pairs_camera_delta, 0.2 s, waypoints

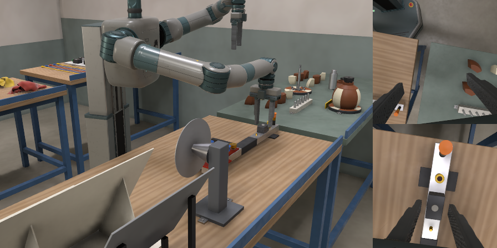R 346 -5 1714, 0 94 33, 80 20 -57, 54. L 260 -409 1979, 0 94 33, 31 -32 89, 128. Base. Camera 648, -1 -94 -33

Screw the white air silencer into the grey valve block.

R: position x=-3 y=-38 z=-18 | L: position x=+0 y=+0 z=+0 | base forward=+0 left=+0 turn_left=+0.0
